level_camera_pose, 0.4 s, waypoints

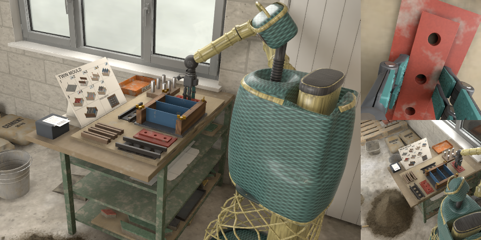R 98 868 2124, 0 100 0, 44 0 90, 45. Base. Camera 1654, 2 43 90, 100 -5 0
R524717781500600500544500590045 B500500500

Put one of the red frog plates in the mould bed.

R524711781500600500544500590036
